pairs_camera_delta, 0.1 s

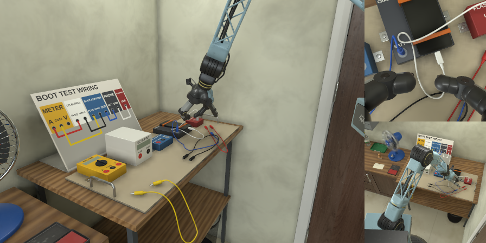R 42 -18 1140, -28 72 64, 80 -20 57, 23, tips 0 -24 158, 30 121 160, 0 22 160, -30 124 157. Base. Camera 452, 0 -95 -32

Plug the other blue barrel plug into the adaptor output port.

position x=+12 y=+0 z=+4 rotation rx=-2.4 ry=-12.6 rz=-7.1 grip=+1 thumb thumb_x=+0 thumb_y=+0 thumb_z=+0 index index_x=+0 index_y=+5 index_z=-5 middle middle_x=+0 middle_y=+0 middle_z=+0 ring ring_x=+0 ring_y=+0 ring_z=+0 | base forward=+0 left=+0 turn_left=+0.0
